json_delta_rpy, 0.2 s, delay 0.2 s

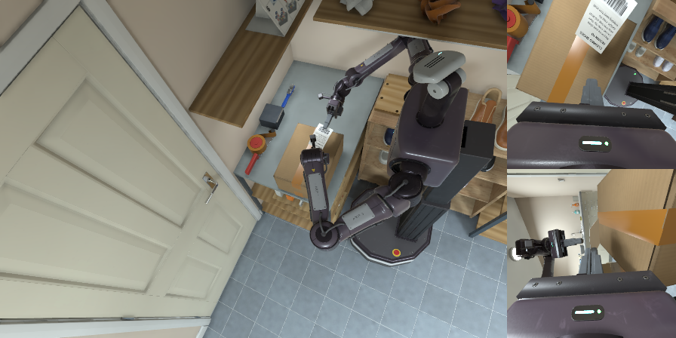R 433 -122 1087, 14 97 -20, 0 -20 -98, 0. L 423 63 1099, 11 -41 -91, -96 -26 1, 0. Base. Camera 196 663 2394, 34 -33 -88, -91 -34 -23

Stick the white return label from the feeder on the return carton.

{"right": {"position": {"x": -6.8, "y": 5.6, "z": -0.5}, "rotation": {"roll": 0.4, "pitch": 0.6, "yaw": 2.2}}, "left": {"position": {"x": 0.4, "y": 0.1, "z": -0.1}}}
